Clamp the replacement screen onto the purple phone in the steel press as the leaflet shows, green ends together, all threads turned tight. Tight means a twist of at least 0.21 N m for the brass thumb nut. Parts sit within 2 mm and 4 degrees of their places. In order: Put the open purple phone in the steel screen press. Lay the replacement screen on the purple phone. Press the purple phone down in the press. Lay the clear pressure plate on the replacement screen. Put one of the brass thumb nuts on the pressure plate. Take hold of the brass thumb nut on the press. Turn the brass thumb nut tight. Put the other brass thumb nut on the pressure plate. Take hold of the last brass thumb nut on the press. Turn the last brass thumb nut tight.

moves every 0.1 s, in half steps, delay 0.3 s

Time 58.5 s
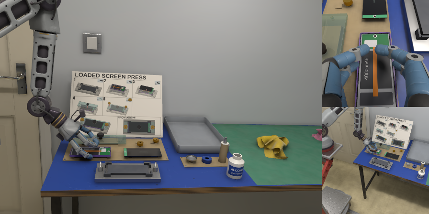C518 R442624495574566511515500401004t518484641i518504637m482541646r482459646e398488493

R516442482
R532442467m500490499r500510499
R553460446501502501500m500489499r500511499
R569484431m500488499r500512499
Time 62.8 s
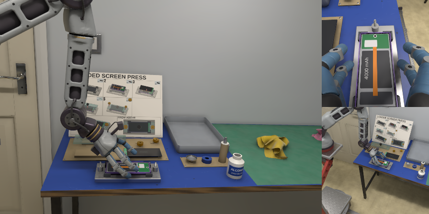C518 R481621466574566510513500401100t518442647i518558647m482555647r482445647e434485459

R501462504503502500500t500512500i500493500m500493500r500507500
R509450524511502514500t500509500i500490500m500490500r500510500
R519452548519500532500i500489500m500489500r500511500
R524464563520498544500t500503500i500488500m500489500r500512500
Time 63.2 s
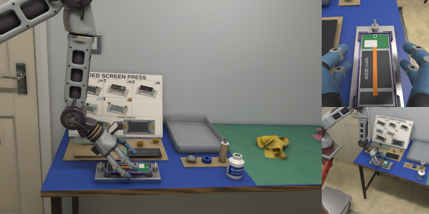C518 R481619466574566510513500401091t518449647i518556647m482556647r482444647e432482458

R525482570515496550500t500503500i500489500m500489500r500511500
R525494570506494552500t500504500i500495500m500495500r500505500
R528498570499492551500t500506500i500496500m500495500r500504500
R528502573491490548500t500501500i500493499m500493499r500507499
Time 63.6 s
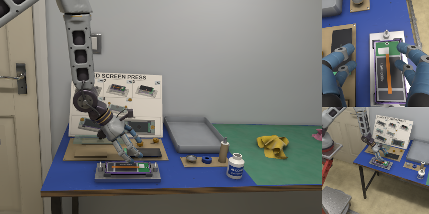C518 R485611476557580518511515402071t518456647i518543647m482543647r482457647e426470450

R528506576483490546500t500510499i500479496m500479496r500521496
R524516574477490542500t500502500i500499500m500499500r500501500
R521528566472490538500i500505501m500505501r500495501
R515536544477494525500
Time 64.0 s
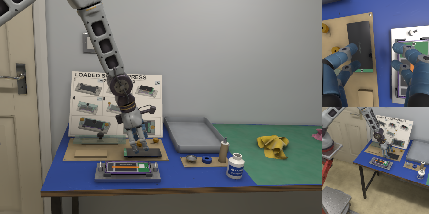C518 R490611491525595517511515402059t518460647i518535646m482535646r482465646e429475453

R508536523486498514500t500499500
R501524507
R500512503
hold
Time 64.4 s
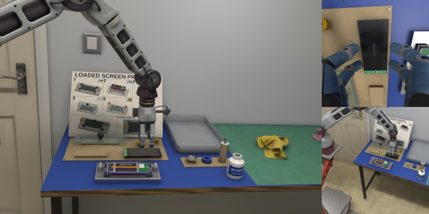C518 R493617502502600501514501401057t518463647i518536647m482536647r482464647e435491463

hold
R501512499501498501500
R500526497
R500532497
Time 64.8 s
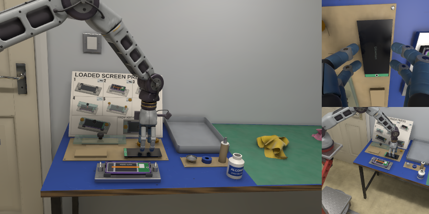C518 R493620503500600500514499401058t518463647i518537647m482537647r482463647e436493463

R499526499
R500516500
hold
hold
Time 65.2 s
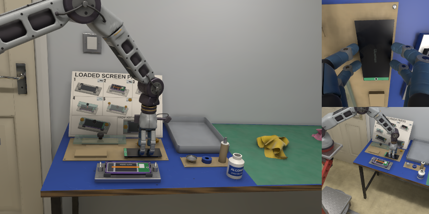C518 R493625502500600500515500401058t518463647i518537647m482537647r482463647e438496464

Rt500502500i500498500m500498500r500502500
Rt500505500i500495500m500495500r500505500
hold
Rt500505500i500495500m500495500r500505500
Rt500505500i500495500m500495500r500505500
Ri500495500m500495500r500501500
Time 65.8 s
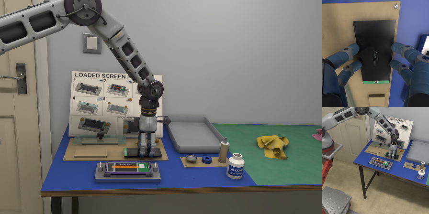C518 R493625503500600500515500401055t518465647i518536647m482536647r482464647e438496464

Rt500501500i500498500m500498500r500502500
Rt500505499i500493499m500492499r500507499
Rt500508498i500489498m500488498r500512498
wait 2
R499484499501498501500
R499460499501494501500
R497440491501480499500
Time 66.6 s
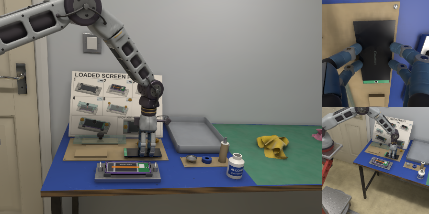C518 R493625503500600500515500401049t518469647i518534647m482534647r482466647e438496464

R495440483500460500500
R491460473500440500500
R488484470500428500500
R487496469500424500500
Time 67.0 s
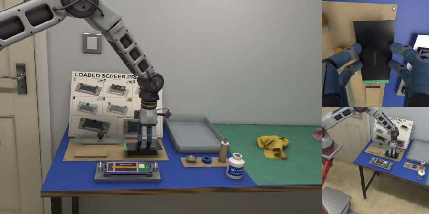C518 R492615501500600500530501405049t518469647i518534647m482534647r482466647e435488461

R487498469500424500500
R488500467500424500500
R488500467500422500500
R488500467500422500500
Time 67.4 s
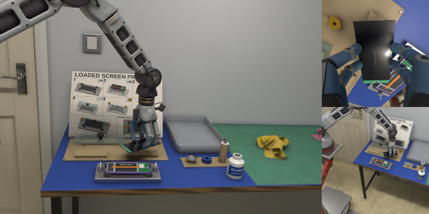C518 R490613494500600500575500434049t518469647i518534647m482534647r482466647e433483458

R487500469501422501500
R487500469501422501500
R487500466500424500500
R487500466500424500500
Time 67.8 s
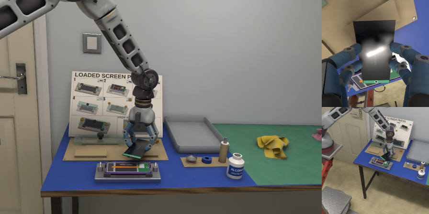C518 R487613487500600501599500485049t518469647i518534647m482534647r482466647e433480454

R487500469500422500500
R487500469500422500500
R488500467500422500500
R488498467500422500500
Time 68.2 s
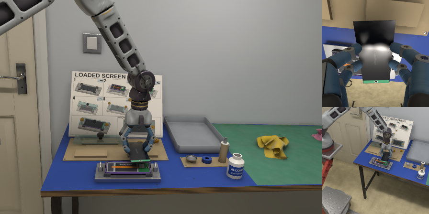C518 R484613480499600501592500540049t518469647i518534647m482534647r482466647e432477451

R487498469500422500500
R487500469500424500500
R488502467500424500500
R488502467500424500500
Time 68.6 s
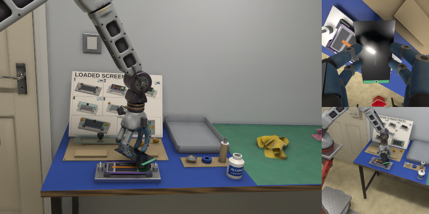C518 R481613473500600500555500583049t518469647i518534647m482534647r482466647e432474447

R488504470500426500500
R491514479500446500500
R493522487500468500500
R497518494500484500500
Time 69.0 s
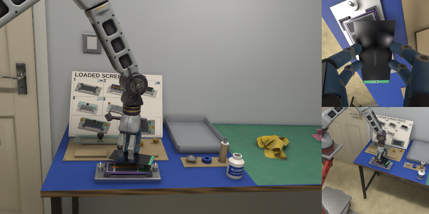C518 R479613467500600500503500600049t518469647i518534647m482534647r482466647e431472444

hold
hold
hold
hold
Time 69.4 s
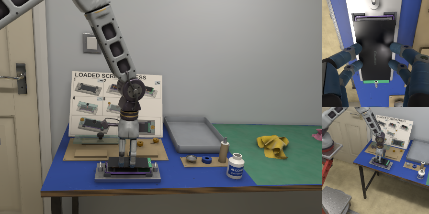C518 R478617465500600500488500599049t518469647i518534647m482534647r482466647e433474444

R496510498499500496500
R493520498497500494500
R492520500
R497514500
R500508500
R500506500
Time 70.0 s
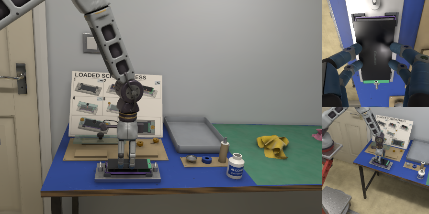C518 R477619465502600499488501599049t518469647i518534647m482534647r482466647e433475445

R496502501
R493502504
R496502504503500500500
R500504500504500502500
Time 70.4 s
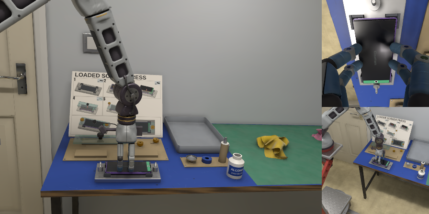C518 R477621465502600499488501599049t518469647i518534647m482534647r482466647e434476445

hold
hold
hold
R500500500t500507499i500491498m500491498r500510498
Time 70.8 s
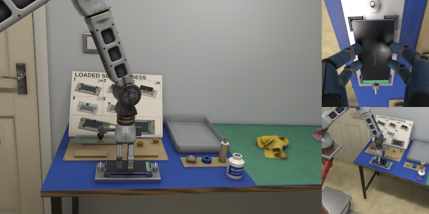C518 R476621465502600501488500599049t518468647i518533647m482533647r482465647e434476445

Rt500500499i500498499m500498499r500503499
Rt500493500i500506500m500506500r500495500
R500498500t500490500i500509500m500509500r500493500
R500496500i500509500m500509500r500491500
R500496500i500505500
Rm500502500r500498500
hold
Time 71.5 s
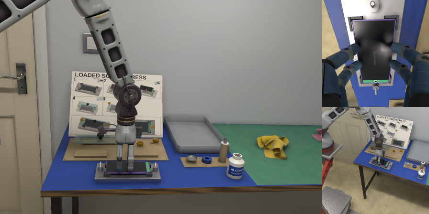C518 R476621465502600501488499599062t518461647i518539647m482539647r482461647e434476445

hold
R500478503501504499500t500504500i500496500m500497500r500503500
R497456506504512496500t500507500i500493500m500493500r500506500
R488448520511536492500t500510500i500490500m500490500r500510500
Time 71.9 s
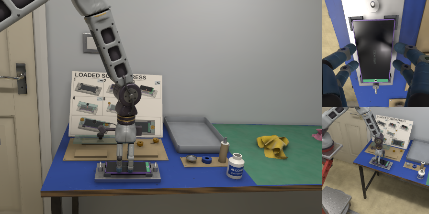C518 R476621465502600501488499599068t518458647i518542647m482542647r482458647e434475445

R478456538519564490500t500511500i500489500m500488500r500511500
R472472549524582491500t500505500i500495500m500495500r500510500
R469486555526590492500t500505500i500495500m500495500r500505500
R469496555524590493500t500503499i500496499m500496499r500504499
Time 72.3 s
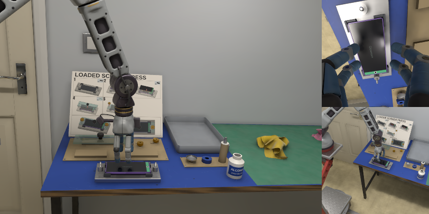C518 R474611469508599508513491599049t518468647i518533647m482533647r482466647e427467443

R468498553524586493500t500501500i500499500m500498500r500502500
R469500552526582495500t500502500i500498500m500497500r500503500
R472498552526576498500t500508498i500488497m500488497r500512497
R472498555527576496500t500501500i500499500m500499500r500501500
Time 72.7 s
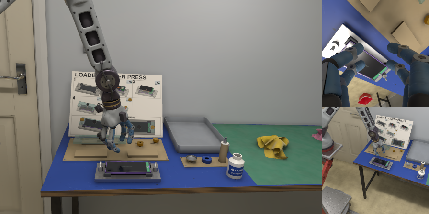C518 R468610481521596516568473568040t518473646i518528646m482528647r482472646e420464449

R468498559531582495500r500498500
R465498564538586494500
R465498564540586492500
R463500566541584491500t500499500
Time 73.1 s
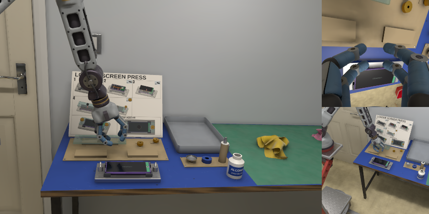C518 R462609493535592519592463512034t518475646i518525646m482525646r482476646e414464457

R463502566544584491500
R463500566548582487500
R463500566551580484500
R465504564551574484500
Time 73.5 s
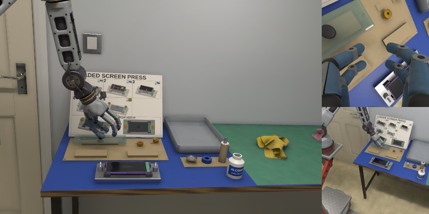C518 R455609507552583519576465446038t518473646i518527646m482527647r482474646e404467470

R469508557550566485500
R475512546540552487500
R482518531527534491500
R490516515514518495500
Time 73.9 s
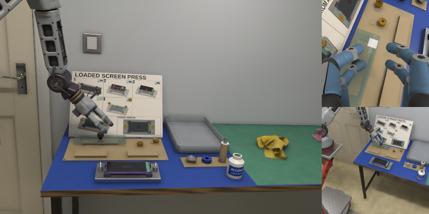C518 R448609520569571515532488406038t518473646i518527646m482527647r482473646e393475485

R497510506
hold
hold
hold
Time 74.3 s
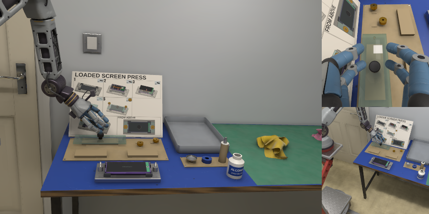C518 R445612524575566511515500401038t518473646i518527646m482527647r482473646e389480491

R501514501
R500526503501500499500
R500532503
R499528501
R500518500
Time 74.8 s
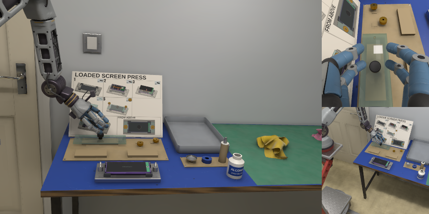C518 R446614524575566511515500401038t518473646i518527646m482527647r482473646e390483493

hold
hold
R500502500t500501500i500499500m500498500r500501500
R500504500t500505500i500495500m500495500r500504500
